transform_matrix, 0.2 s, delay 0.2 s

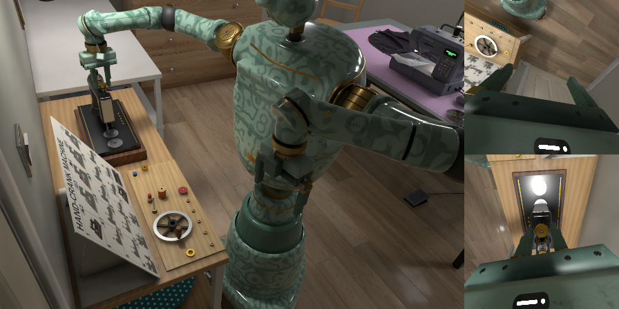R 391 -552 292, 2 1 -100, 100 -4 2, 33. L 338 258 381, 0 0 -100, 0 100 0, 110. Base. Camera 802 599 940, -53 -57 -63, -77 64 7
right matrix: 0.042 0.999 0.018 0.391 0.999 -0.042 0.006 -0.552 0.006 0.018 -1.000 0.292; gripper: 0.033
left matrix: -1.000 0.000 0.005 0.338 0.000 1.000 0.000 0.258 -0.005 0.000 -1.000 0.381; gripper: 0.110
base: 0.000 0.000 0.000

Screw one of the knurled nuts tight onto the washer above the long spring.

right matrix: -0.753 0.658 0.020 0.391 0.658 0.753 0.003 -0.553 -0.013 0.015 -1.000 0.292
